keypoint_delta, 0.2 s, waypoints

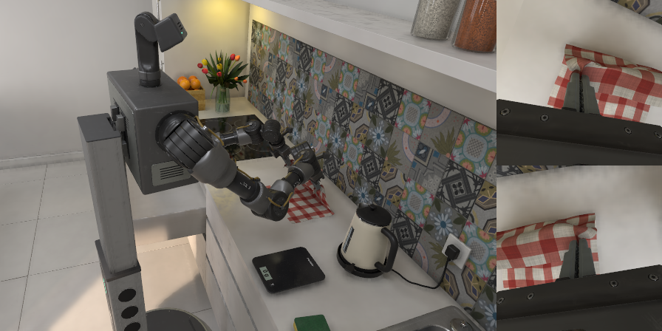R 334 820 1285, 45 86 24, 48 0 -88, 2. L 230 819 1474, 45 86 25, 49 0 -87, 2. Base. Camera 1323, 3 50 87, 100 -6 0

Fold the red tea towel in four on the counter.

R484514491490508489486508497 L484515491485508499489507491 B500500500
